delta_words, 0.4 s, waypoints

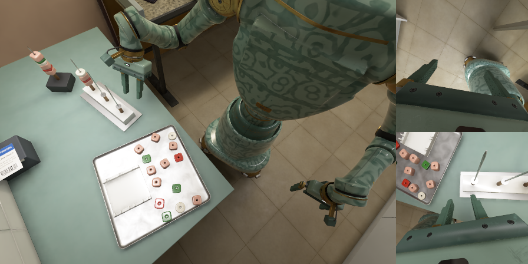R -200 540 387, -17 90 -40, -92 0 39, 40. L 458 739 63, 0 100 0, -84 0 54, 110. Base. Camera 1413, 4 91 41, 100 -5 0

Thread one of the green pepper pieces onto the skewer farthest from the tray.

R right 84 down 27 near 121 ccw 13 L right 0 tipaway 0 B500500500
